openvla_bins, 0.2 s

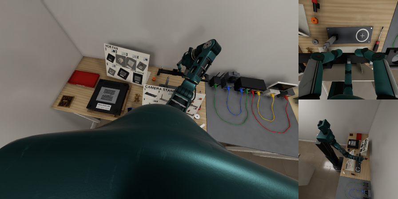R 243 -188 705, 0 42 91, 74 61 -28, 37, tips 0 -27 152, 25 14 151, -22 13 152. Base. Camera 1691, 0 -41 -91

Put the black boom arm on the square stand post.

111 125 141 129 125 120 39 128 128 128 128 128 128 128 128 128 128 128 128
